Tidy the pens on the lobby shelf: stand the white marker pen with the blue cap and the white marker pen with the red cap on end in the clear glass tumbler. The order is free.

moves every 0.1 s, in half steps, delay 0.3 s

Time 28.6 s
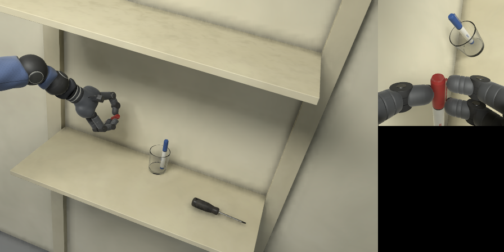C532 R465682536571559537495557418013t500480659i515515660m485515660e322631429

R583486490458482454500e542600522
R585486490462486458500
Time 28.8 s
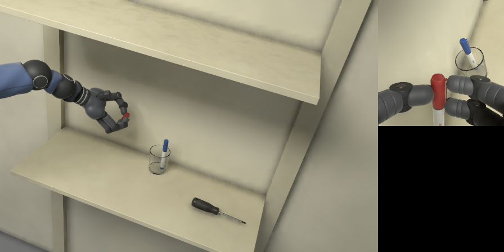C532 R474680536578551536513543411013t500480659i515515660m485515660e325642431

R579492490473490471500
R567498491484494482500
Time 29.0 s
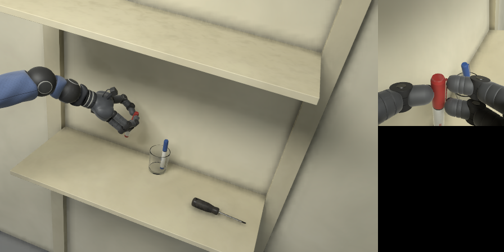C532 R485678535585541534528519406013t500480659i515515660m485515660e328652433

R549496491493498491500
R531498493
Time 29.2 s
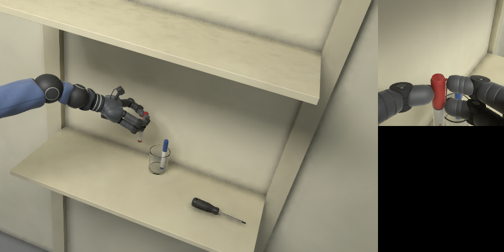C532 R492678535587536533533507406013t500480659i515515660m485515660e334660435

R515496495
hold
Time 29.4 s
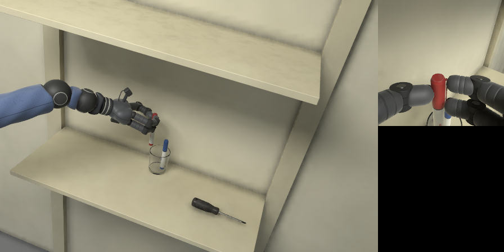C532 R499678534589533533534500406013t500480659i515515660m485515660e337663437

hold
R498504496
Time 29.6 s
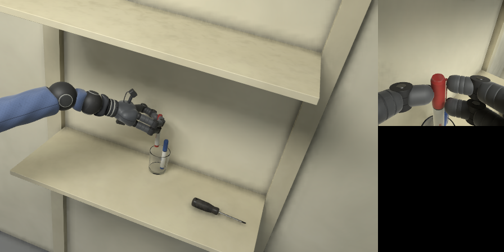C532 R502678534589533532534500406013t500480659i515515660m485515660e339663437

R498512496502500500500
R498524496506502501500
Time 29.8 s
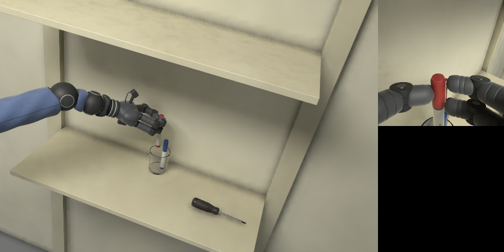C532 R502678534589533532534500406013t500480659i515515660m485515660e339663437

R498534496508502503500
R498546496506502503500
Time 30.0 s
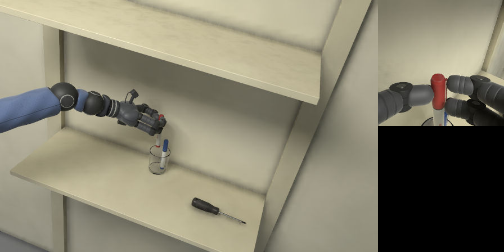C532 R502679533589533532534500406013t500480659i515515660m485515660e339664437

R499554494504502502500m500494497
R498554496
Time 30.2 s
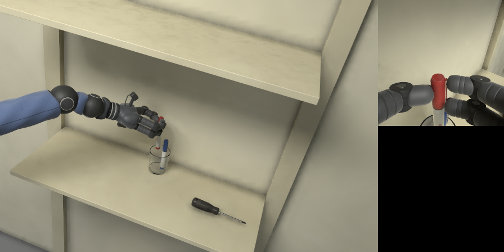C532 R502682533589532532533503406013t500480659i515515660m485515660e339666437

R498548496502500500500e508530497
R498540496e506524497
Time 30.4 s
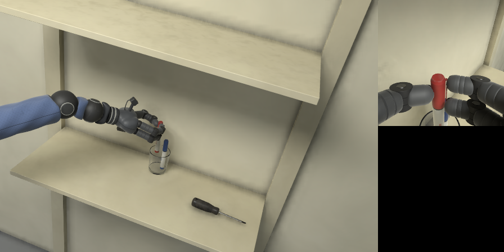C532 R502688533589533532533505406013t500480659i515515660m485515660e339670436

R498534496
R498528496
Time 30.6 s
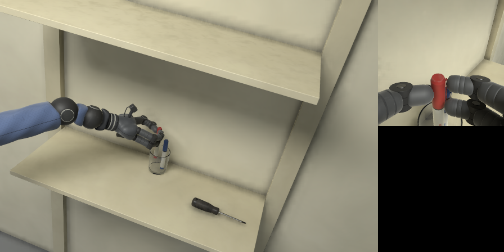C532 R502695533589533532532505406013t500480659i515515660m485515660e339673435

R498520498
R498512498
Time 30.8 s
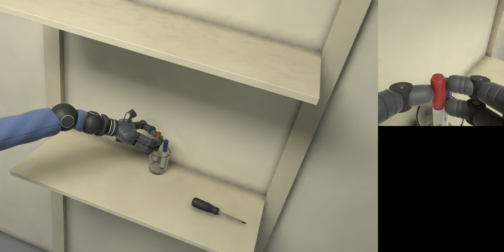C532 R502700533589533532532506406013t500480659i515515660m485515660e339675435

R500506498
R500502496
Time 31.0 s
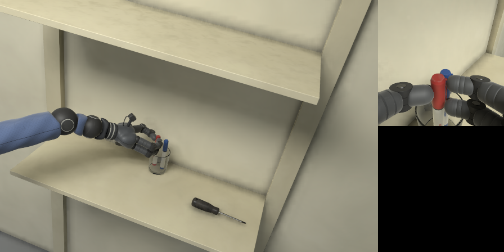C532 R502702533589533532532506406013t500480659i515515660m485515660e339676435

hold
hold
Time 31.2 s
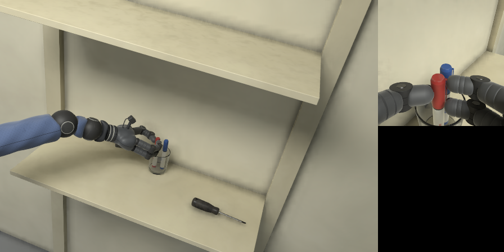C532 R502703533589533532532506406013t500480659i515515660m485515660e339677434

hold
Rt500503498i500498499m500497498
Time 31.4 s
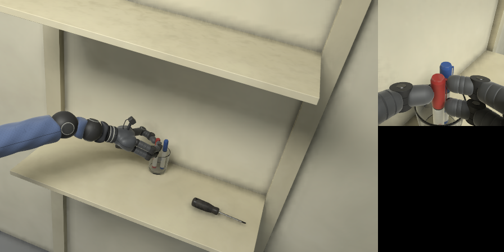C532 R502704533589533532532506406013t500480659i515515660m485515660e339677434

Rt500501500i500499500m500499500
Rt500498500i500501500m500502500
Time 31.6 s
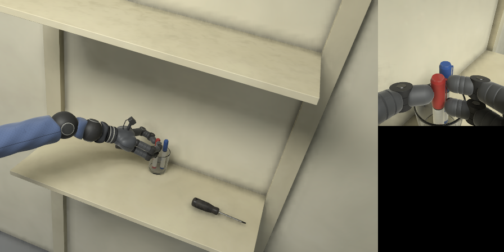C532 R502704533589533533533506406013t500480659i515515660m485515660e339677434

Rt500497500i500503500m500503500
Rt500496500i500504500m500505500
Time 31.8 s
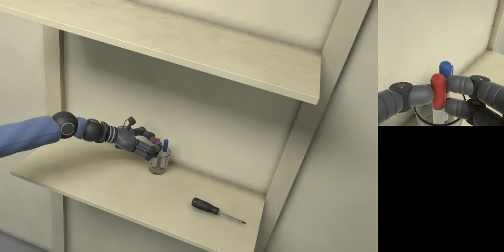C532 R502704533589533533533506406013t500480659i515516660m485515660e339677434

Rt500493500i500509500m500509500
R498496498t500493500i500510500m500510500
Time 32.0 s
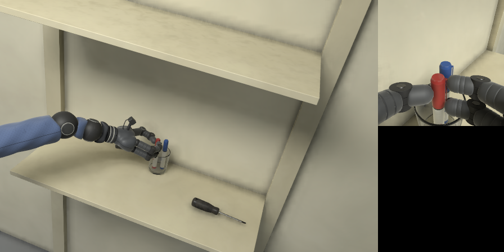C532 R502704533589533533533506406016t500478659i515517660m485517660e339677434

Rm500508500
hold
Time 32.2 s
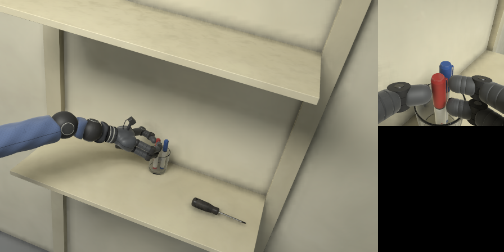C532 R502704533589533533533506406020t500476659i515519661m485519660e339677434

hold
hold
